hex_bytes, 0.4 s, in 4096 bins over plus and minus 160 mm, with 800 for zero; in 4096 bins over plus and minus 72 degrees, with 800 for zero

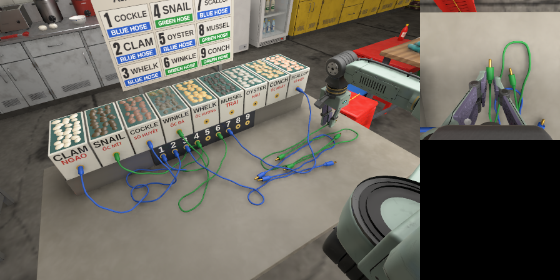R 436 561 707, 16 98 8, 45 0 -89, 14. Base. Camera 608, -4 67 75, 100 6 0

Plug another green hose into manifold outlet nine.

824802718800800800FFF800800800
